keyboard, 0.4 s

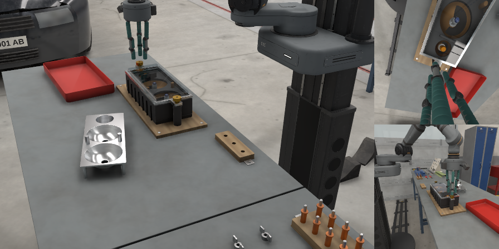R -183 527 1518, -1 100 0, 2 0 -100, 35. Base. Camera 667, 0 48 88, 100 0 0

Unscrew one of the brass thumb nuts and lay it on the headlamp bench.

> a3 f22 w3
